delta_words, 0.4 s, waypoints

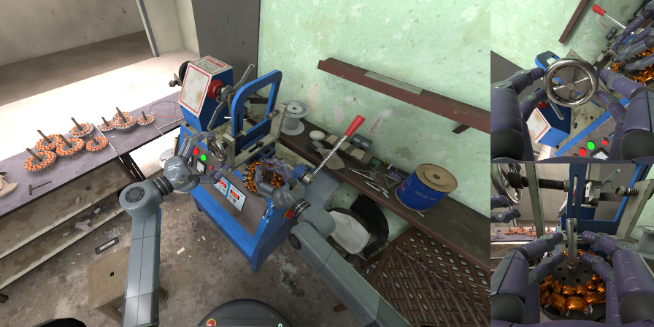R 69 593 482, -56 1 83, 82 -8 56, 30, tips 22 -24 176, 22 25 176, -22 25 176, -22 -25 176. L -97 488 473, 72 -1 70, 39 83 -40, 96, tips 22 58 176, 22 -58 176, -22 -57 176, -22 57 176. Camera 683, 0 76 65, 100 0 0

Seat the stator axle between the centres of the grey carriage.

R right 0 close 15t500508500i500492500m500492500r500508500 L left 1 tipaway 33 tipleft 32 close 1t500500500i500500500m500500500r500500500
